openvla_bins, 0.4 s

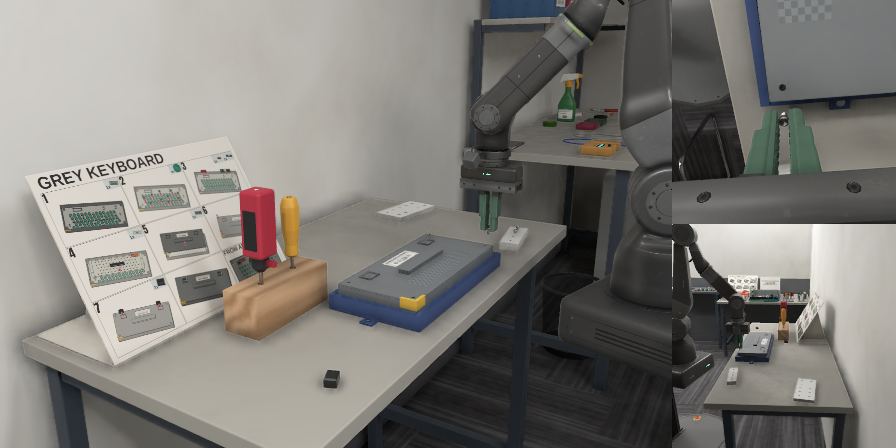R 305 0 1253, 2 96 29, -83 -14 54, 8. Base. Camera 448, -2 -96 -28

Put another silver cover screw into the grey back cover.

122 136 122 128 128 128 11 128 128 128
